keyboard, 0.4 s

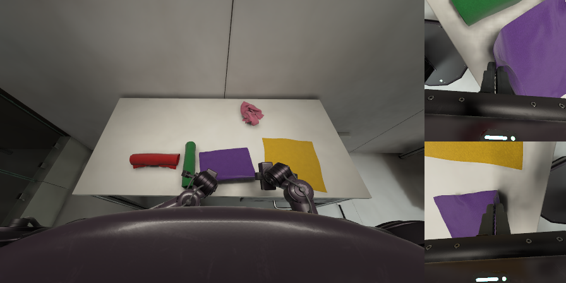R 227 687 228, -1 96 29, 3 29 -96, 2. L -22 690 198, 0 96 28, 47 -25 85, 2. Base. Head 0 58. Camera 1642, 0 85 53, 100 0 0

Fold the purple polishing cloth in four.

R> a5 r18 w34 k4 q1 L> a5 r19 w32 k4 q1 x2
